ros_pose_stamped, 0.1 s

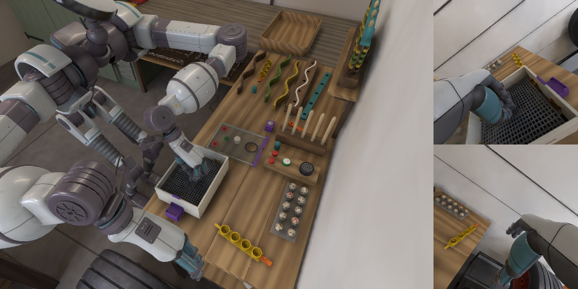R 750 -484 283, -1 0 -100, 100 0 -1, 119, tips 21 -14 152, 30 130 154, 6 130 155. L 613 -175 78, 3 1 -100, -100 4 -3, 6, tips 21 -44 152, 34 -71 154, 9 -71 154. Base. Camera 930 -586 880, -29 56 -78, 90 44 -2
right_pose: {position: {x: 0.7504, y: -0.4843, z: 0.2834}, orientation: {x: -0.707, y: -0.708, z: 0.005, w: 0.001}}
right_gripper: {position: 0.1190}
right_thumb: {thumb_x: 0.0213, thumb_y: -0.0136, thumb_z: 0.1519}
right_index: {index_x: 0.0299, index_y: 0.1296, index_z: 0.1536}
right_middle: {middle_x: 0.0058, middle_y: 0.1303, middle_z: 0.1545}
left_pose: {position: {x: 0.6127, y: -0.1751, z: 0.0784}, orientation: {x: -0.694, y: 0.720, z: -0.005, w: 0.013}}
left_gripper: {position: 0.0064}
left_thumb: {thumb_x: 0.0213, thumb_y: -0.0440, thumb_z: 0.1525}
left_index: {index_x: 0.0339, index_y: -0.0709, index_z: 0.1544}
left_middle: {middle_x: 0.0092, middle_y: -0.0706, middle_z: 0.1541}
base: {forward: 0.0000, left: 0.0000, turn_left: 0.000}

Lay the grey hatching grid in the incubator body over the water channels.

right_pose: {position: {x: 0.7505, y: -0.4843, z: 0.2836}, orientation: {x: -0.707, y: -0.708, z: 0.004, w: 0.001}}
right_thumb: {thumb_x: 0.0212, thumb_y: -0.0135, thumb_z: 0.1519}
left_pose: {position: {x: 0.6127, y: -0.1751, z: 0.0668}, orientation: {x: -0.693, y: 0.720, z: -0.005, w: 0.014}}
left_gripper: {position: 0.0000}
left_thumb: {thumb_x: 0.0223, thumb_y: -0.0639, thumb_z: 0.1455}
left_index: {index_x: 0.0314, index_y: -0.0612, index_z: 0.1500}
left_middle: {middle_x: 0.0079, middle_y: -0.0605, middle_z: 0.1494}
base: {forward: -0.0001, left: -0.0001, turn_left: 0.000}
